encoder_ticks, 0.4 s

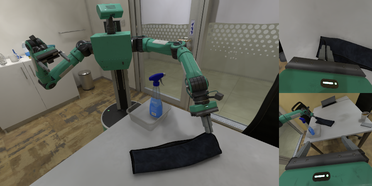R joints 44 45 -4 121 -93 82 5, 560 -246 1102, 53 72 -43, 75 -64 -16, 110. L joints 93 36 -110 45 -91 46 27, 887 479 852, 56 14 -82, 23 -97 0, 4. Torso joints 520. Camera 1304 172 1322, -86 2 -51, 6 100 -6
2552,2558,2006,3419,990,2982,2107,110,3108,2463,792,2558,1016,2576,2359,4,520

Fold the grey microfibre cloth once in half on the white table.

2552,2558,2006,3419,989,2982,2107,110,3089,2517,773,2648,969,2523,2407,6,520
